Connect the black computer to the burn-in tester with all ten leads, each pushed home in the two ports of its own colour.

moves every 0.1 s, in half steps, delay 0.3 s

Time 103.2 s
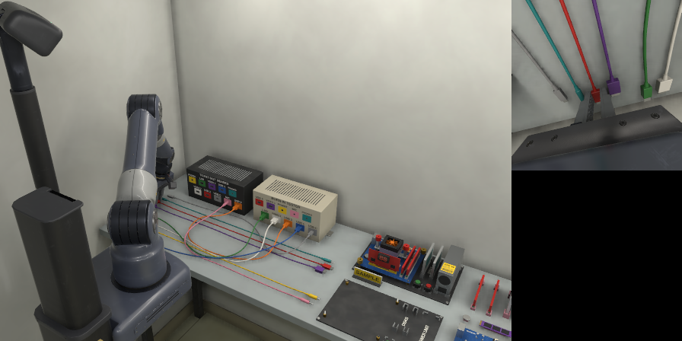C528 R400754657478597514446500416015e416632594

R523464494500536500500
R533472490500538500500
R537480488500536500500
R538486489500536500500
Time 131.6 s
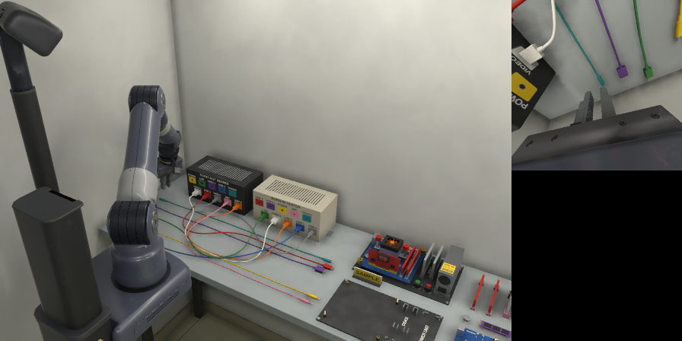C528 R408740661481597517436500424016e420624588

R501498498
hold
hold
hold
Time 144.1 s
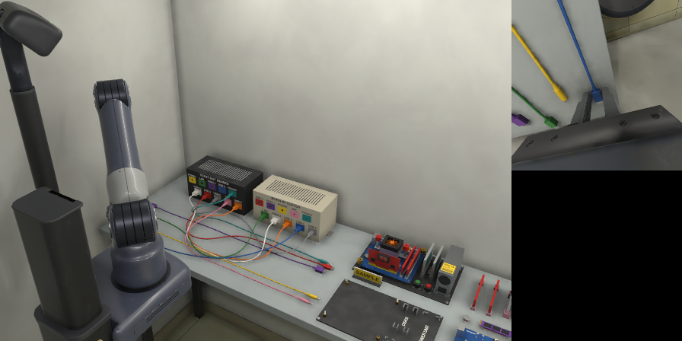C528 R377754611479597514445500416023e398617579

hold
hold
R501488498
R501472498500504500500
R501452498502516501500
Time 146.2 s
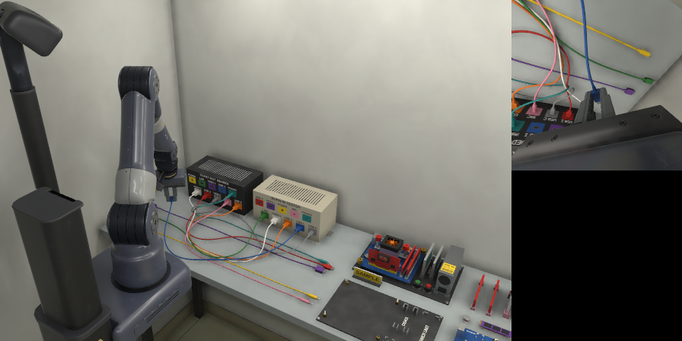C528 R424732626498597526400500495015e421603565

R586498525501536498500
R583498523501538498500
R578500523500538500500
R562506522500536500500
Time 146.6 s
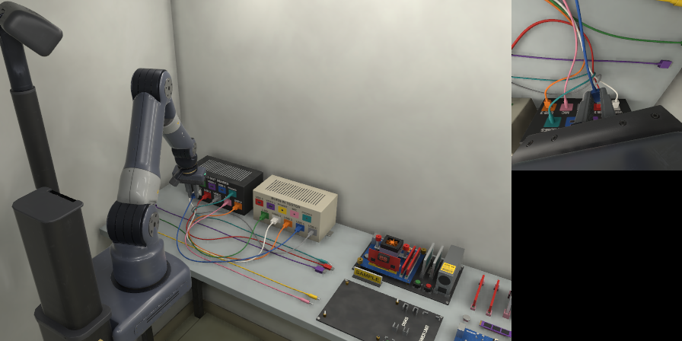C528 R445732633506597525404500526015e431607569

R546510518501534498500
R526512515501522498500
R515510510
hold
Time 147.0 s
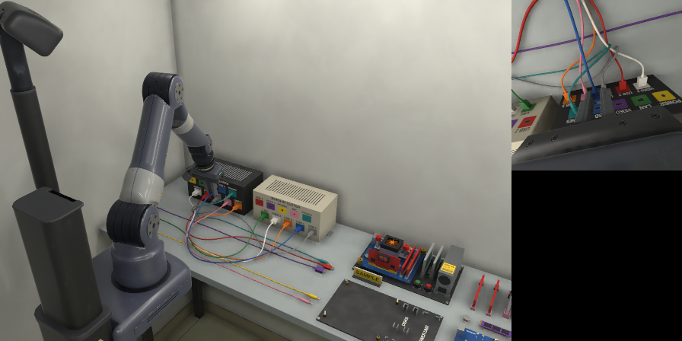C528 R459733638513597522415500552015e436611573

R500500500
R498498499
hold
hold
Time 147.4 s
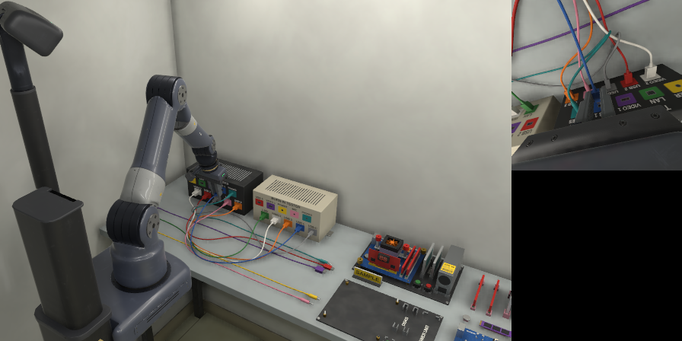C528 R461735639514597522416500555015e437613575

R500498500
R501498503500498500500
R504498505
R506498506
R507498507
R508498510
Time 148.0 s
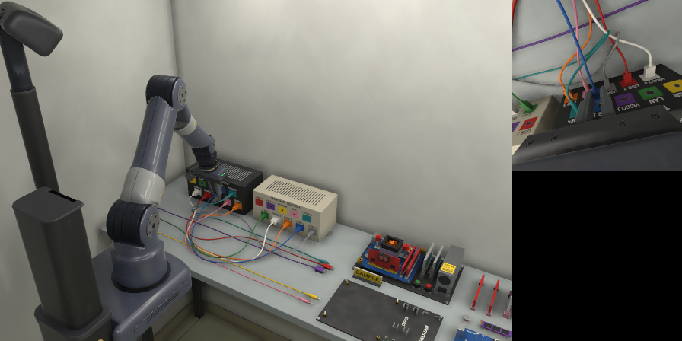C528 R461735640514597522416500554015e437613575

R510500514
R509500515
R511500519
R511500519
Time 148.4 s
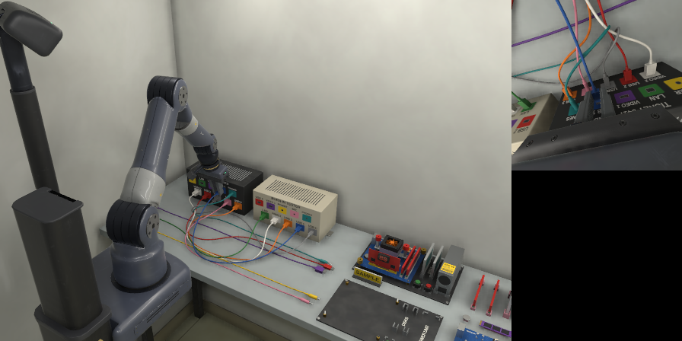C528 R462734641514597521416500554015e438614576

R511500517
R509500515
R505500510
R502500504
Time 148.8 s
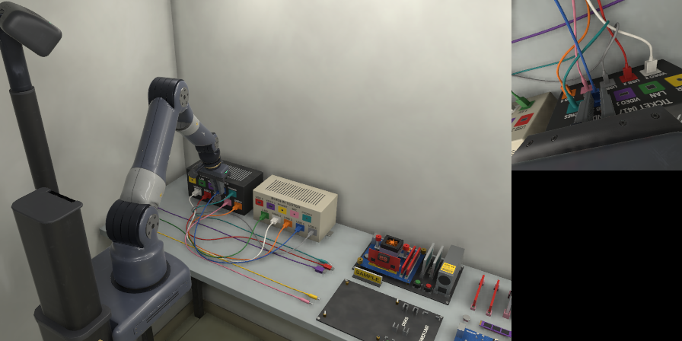C528 R463734643513597520416500554015e439615577

R498500499
R498500496
R496498495
hold
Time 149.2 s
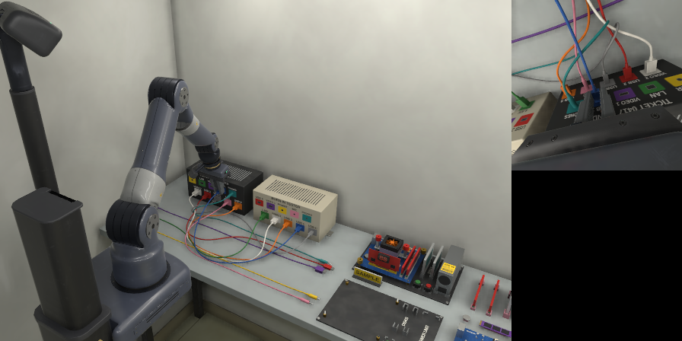C528 R463734643514597521416500554015e438614576

hold
R498498496499500502512
hold
hold
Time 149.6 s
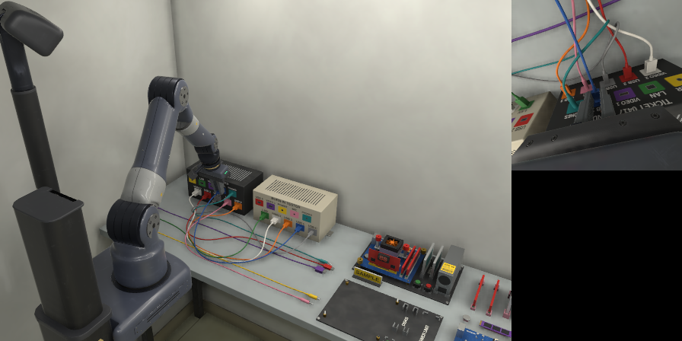C528 R463735643514596522416500554015e438614576

hold
R498492496
R494478491
R483464489500492500500
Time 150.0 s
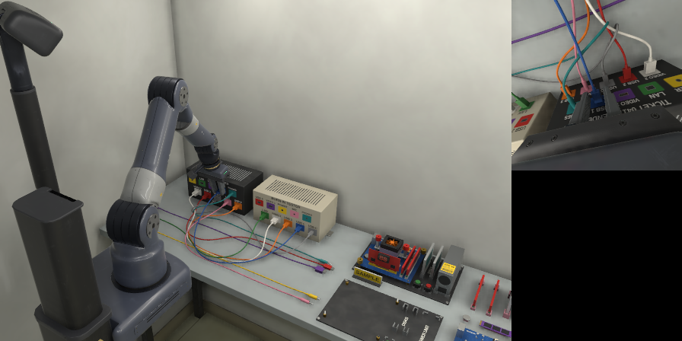C528 R463734642514597522416500554027e438614576

R469458489500476500500
R454464494500466500500
R444482502500466500500
R438494507500464500500
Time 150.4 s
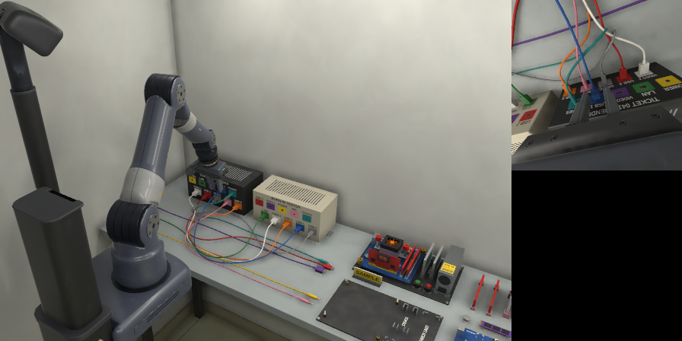C528 R459728641512597523412500547027e436610571

R436498506500464500500
R433498507500464500500
R435498508500464500500
R438498507502464501500
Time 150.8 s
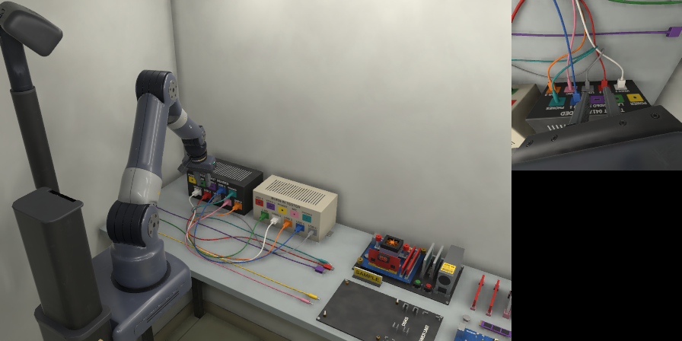C528 R446726642506597525402500522027e430607570

R438498507502464501500
R435498508500464500500
R435500508499466502500
R435500508499466502500
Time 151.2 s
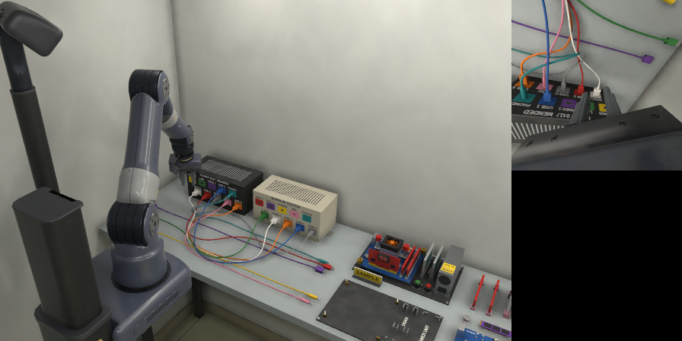C528 R433726643500597526400500498027e427607570

R438500507500464500500
R436504506502464501500
R438508507502464501500
R441516509500464500500
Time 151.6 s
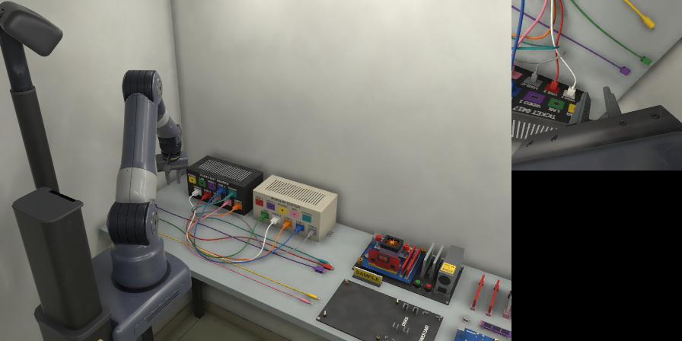C528 R419726646493597524404500471027e422608572

R446528510500464500500
R454540508500464500500
R467550507499464502500
R480550506501464503500
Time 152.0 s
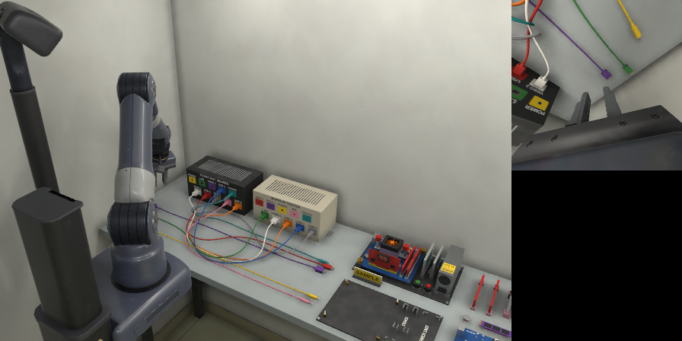C528 R404730648486597521418501443027e416612577

R489542502502464501500
R496526499502474501500
R498510499500488500500
hold
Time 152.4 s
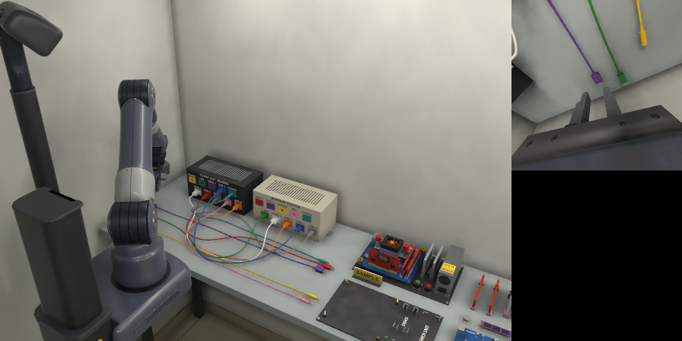C528 R398740649480597516436500423027e414620584

hold
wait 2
R499524497502492501500
R499546494502484501500
R499544494500488500500
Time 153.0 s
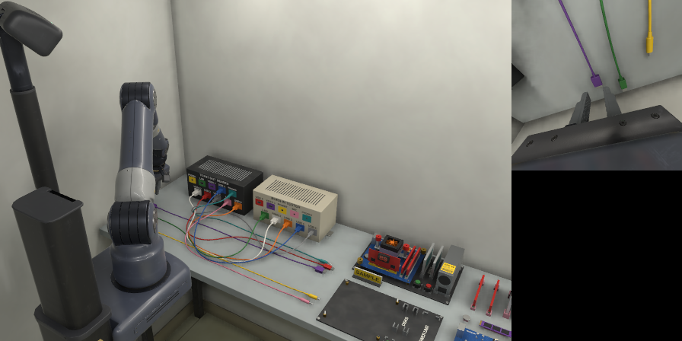C528 R398742649479597515441500420027e414621585

R501530498
R501522498
R501518498
R501512498
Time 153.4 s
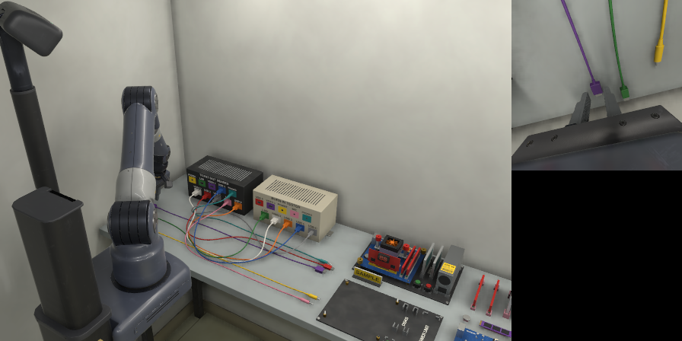C528 R398750649478597514447500415027e415626590

R501510498
hold
hold
R499502497500500500473
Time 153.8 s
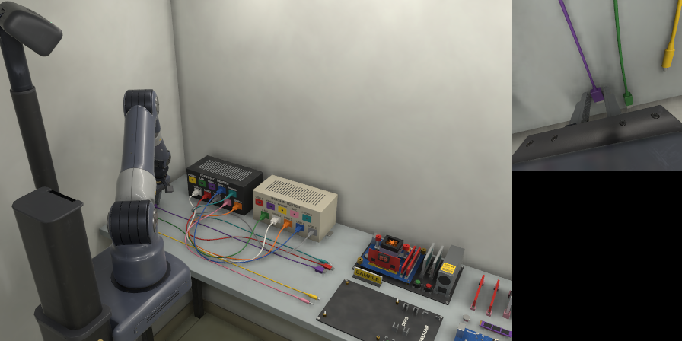C528 R398754649478597514447500415027e415629591

hold
hold
hold
hold
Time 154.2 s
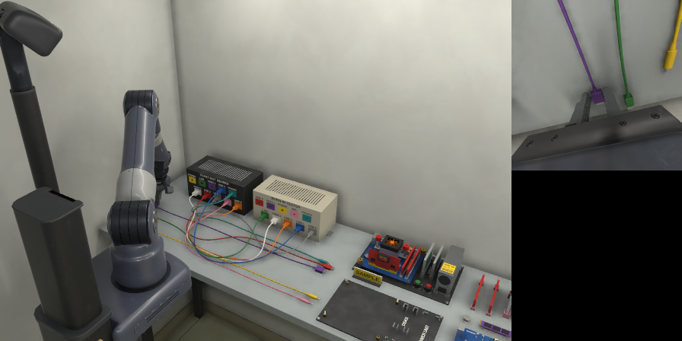C528 R398754649478597514447500415021e414629591

hold
R500488500
R500472500500502500500
R501456498500516500500
R504446498500530500500
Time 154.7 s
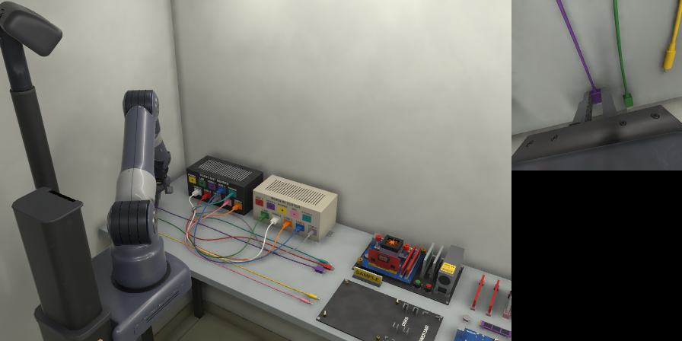C528 R398754649478597514447500415019e414628591

R507444497500536500500
R512444496500538500500
R520448494500538500500
R530456494500536500500
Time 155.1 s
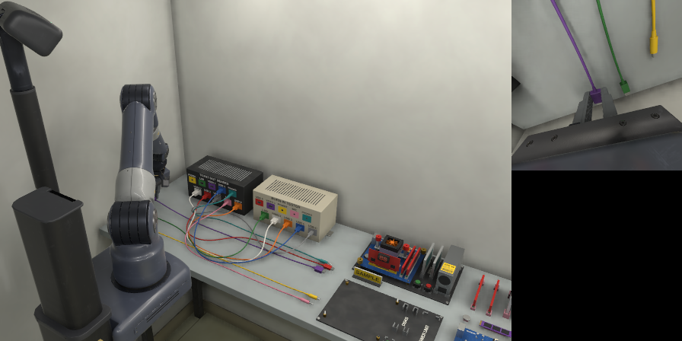C528 R398743649481597518432500427019e414621585

R543466492500538500500
R550476492500538500500
R553486492500538500500
R553494492500538500500
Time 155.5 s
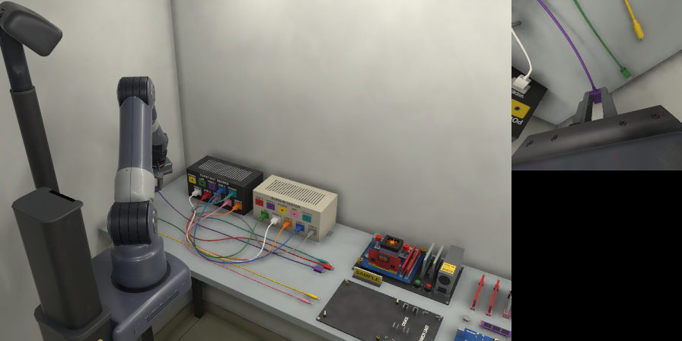C528 R405734648487597522414500449019e416614579

R556496491500538500500
R556498491500536500500
R556498491500538500500
R556498491500538500500
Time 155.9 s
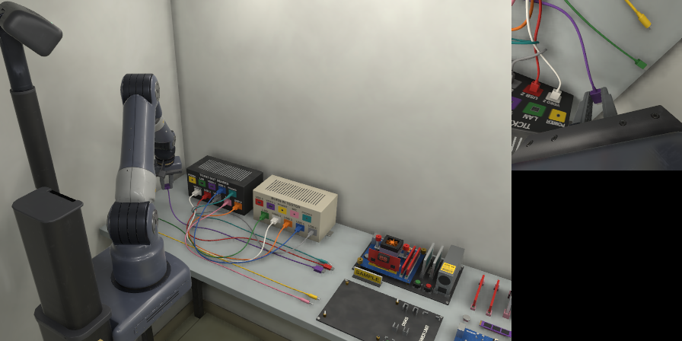C528 R416732647493597525403500476019e420611576

R556498491501538498500
R557500490501538498500
R556500491500536500500
R556498491500536500500
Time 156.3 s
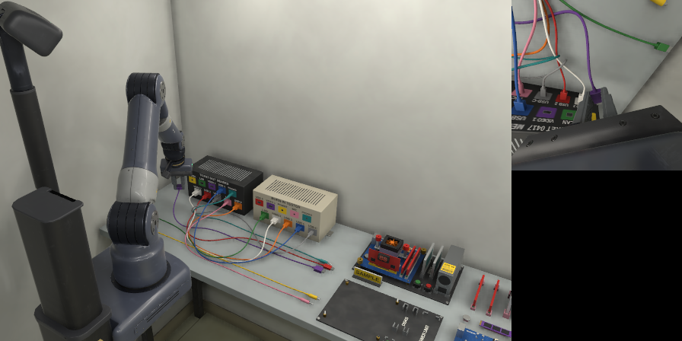C528 R427732646500597526400499501019e423611575

R556498491498538499500
R555500493498538499500
R550506497500538500500
R547510502500536500500
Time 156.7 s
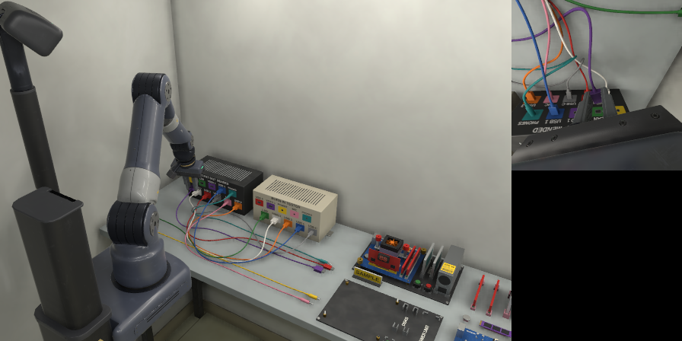C528 R439732644507597525404500529019e427611575

R532512506500522500500
R514510507
R505504503
hold
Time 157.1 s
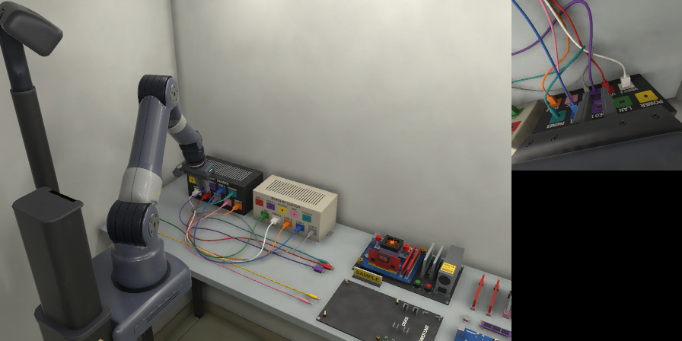C528 R450734645514597521416500554019e432614577

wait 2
R500498500
R503498502501500498500
R504498505
R506498506
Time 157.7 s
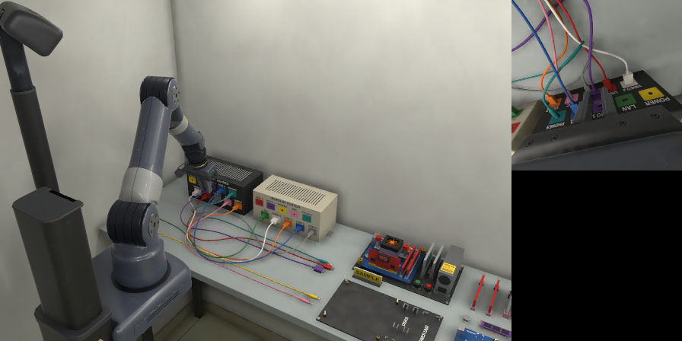C528 R451735646514597521416500554019e432614578

R507498507
R509498508
R511498512
R512498518
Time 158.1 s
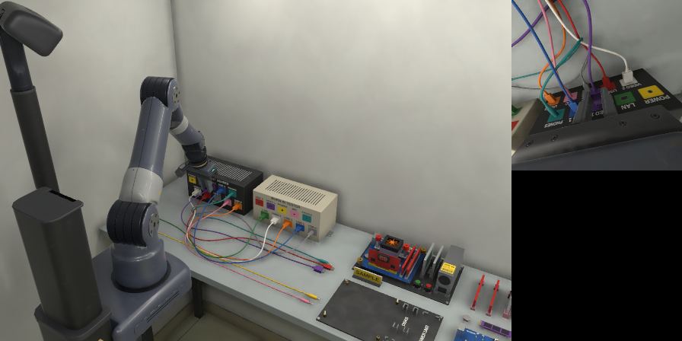C528 R452735647514597522416500554019e432615579

R513498520
R515500522
R511498517
hold
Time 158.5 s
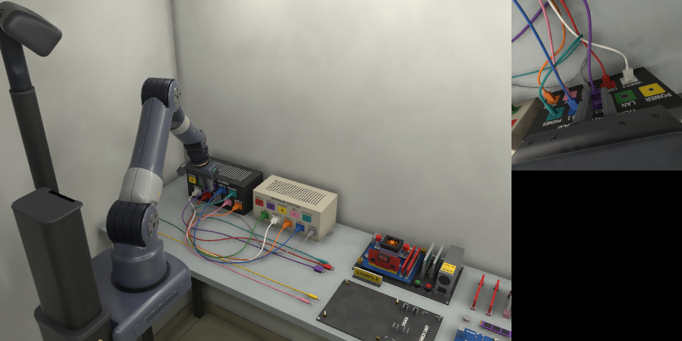C528 R453735648514597520416501554019e433617580

R508500510
R503500502
R501500498
R498498496
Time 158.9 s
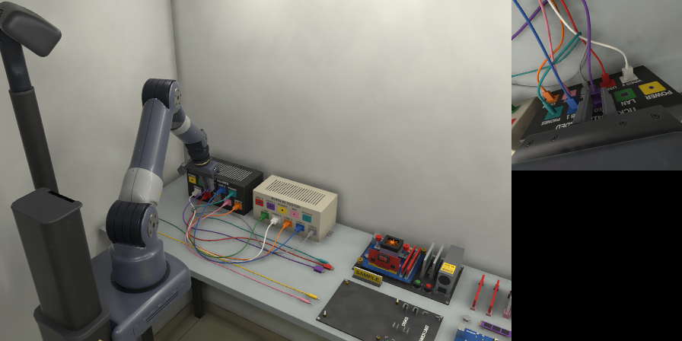C528 R453735649513597520416501555019e433617580

hold
hold
R499498494500500500510
R499498494500500500508
